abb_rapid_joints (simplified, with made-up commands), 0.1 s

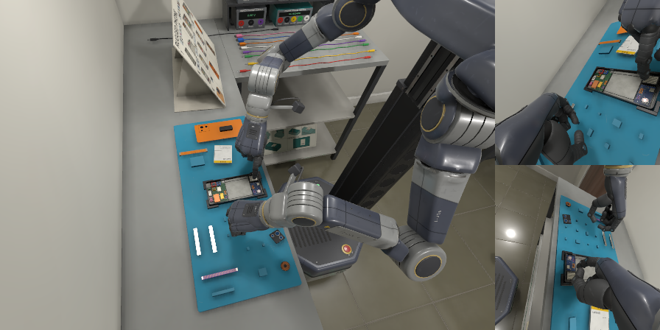R joints 31 41 -77 108 43 -86 1, 378 -12 866, -10 -17 -98, 48 85 -20, 0, tips 33 78 94, 29 110 121, 5 40 64, -10 37 59, -22 38 55. L joints 68 33 -76 109 41 -78 -9, 458 192 863, -2 1 -100, -86 50 2, 4, tips 18 -33 106, 18 -61 108, 6 -43 74, -10 -41 65, -22 -39 59. Torso joints 576. Base. Camera 553 447 1518, -18 -55 -82, -97 24 5
T_ROB_R: MoveAbsJ [31.3,41.1,-77.0,108.0,43.3,-86.3,0.6], v10, fine, tool0;
T_ROB_R: g_MoveTo 0.0;
T_ROB_R: Set_thumb [32.9,77.8,94.4];
T_ROB_R: Set_index [28.7,109.6,121.2];
T_ROB_R: Set_middle [5.3,40.4,63.9];
T_ROB_R: Set_ring [-9.6,37.4,58.8];
T_ROB_R: Set_little [-21.9,37.6,54.6];
T_ROB_L: MoveAbsJ [68.2,33.3,-76.4,108.5,40.7,-77.5,-8.8], v10, fine, tool0;
T_ROB_L: g_MoveTo 4.0;
T_ROB_L: Set_thumb [17.7,-33.0,106.5];
T_ROB_L: Set_index [18.3,-60.6,108.2];
T_ROB_L: Set_middle [6.3,-43.3,74.3];
T_ROB_L: Set_ring [-9.7,-40.7,65.4];
T_ROB_L: Set_little [-21.6,-39.4,59.3];
Set_torso [575.9];
Set_base [0.0,0.0,0.0];

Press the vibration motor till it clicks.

T_ROB_R: MoveAbsJ [24.6,41.1,-76.1,106.6,40.9,-85.6,5.2], v300, fine, tool0;
T_ROB_R: Set_thumb [33.0,77.7,94.8];
T_ROB_R: Set_index [28.0,109.6,121.7];
T_ROB_R: Set_middle [5.0,39.5,63.8];
T_ROB_R: Set_ring [-9.6,37.5,58.7];
T_ROB_R: Set_little [-22.2,37.4,55.3];
T_ROB_L: MoveAbsJ [69.3,35.1,-74.7,105.3,47.1,-75.6,-16.3], v150, fine, tool0;
T_ROB_L: Set_thumb [17.6,-32.9,106.5];
T_ROB_L: Set_index [18.2,-60.5,108.1];
T_ROB_L: Set_middle [6.3,-43.2,74.4];
T_ROB_L: Set_ring [-9.8,-40.7,65.5];
T_ROB_L: Set_little [-21.4,-39.4,59.3];
